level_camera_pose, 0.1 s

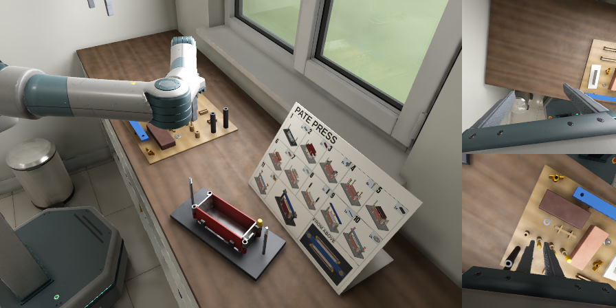R -146 717 984, 1 100 0, -77 0 64, 24. L -558 503 1463, 0 100 0, 76 0 -65, 128. Base. Camera 795, 0 68 73, 100 0 0
R463679496501600500423500564024 L360626616500600500576500435128 B500500500

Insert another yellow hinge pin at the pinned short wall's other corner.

R463679496501600500423500564000 L361626616500600500576500435128
